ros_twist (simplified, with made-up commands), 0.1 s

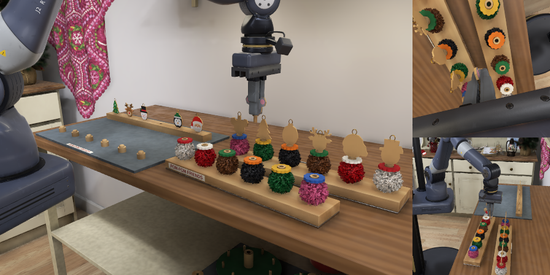R 365 -437 174, 0 2 -100, -95 32 1, 2. Base. Camera -386 -686 348, 86 42 -29, 43 -90 -3

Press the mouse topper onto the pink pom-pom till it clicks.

twist: {linear: {x: -0.122, y: -0.185, z: -0.065}, angular: {x: 0.00, y: 0.00, z: 0.00}}
gripper: {position: 0.000}
cmd_vel: {linear: {x: 0.000, y: 0.000}, angular: {z: 0.00}}
